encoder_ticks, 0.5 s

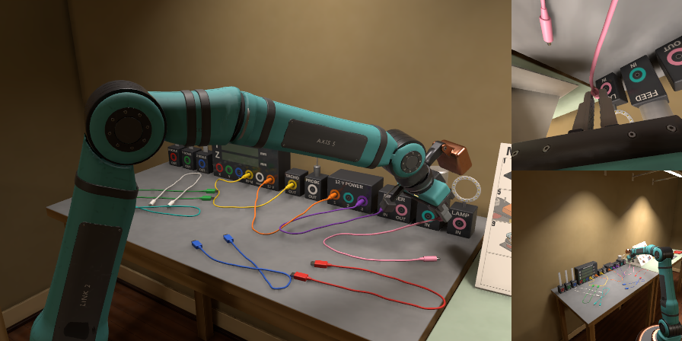R joints 13 14 94 7 32 -10, 910 -176 84, 64 -8 -76, 13 99 0, 10. Camera 23 -783 561, 50 80 -34, 84 -54 -3
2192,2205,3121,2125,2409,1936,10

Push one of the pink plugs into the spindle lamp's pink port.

2262,2251,3117,2617,2464,1250,0
